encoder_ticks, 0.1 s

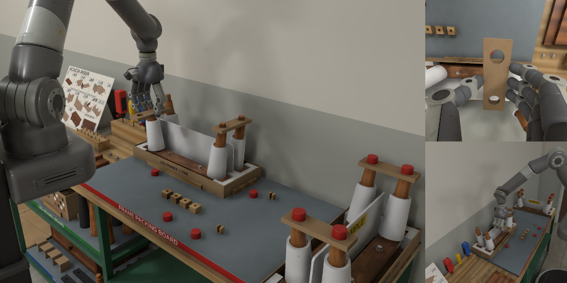R joints -39 30 -12 101 -6 58 -89, 538 272 1057, 0 1 -100, -10 99 1, 43, tips 0 -35 176, 30 32 178, 0 31 178, -30 31 178. Torso joints 857. Base. Camera -206 -923 1515, 60 70 -39, 75 -66 0
1602,2389,1906,3201,1974,2704,1037,43,0,-35,176,30,32,178,0,31,178,-30,31,178,857,0,0,2048

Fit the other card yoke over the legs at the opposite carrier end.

1600,2437,1913,3081,1948,2785,1034,29,0,-26,174,30,27,177,0,26,177,-30,26,177,857,0,0,2048
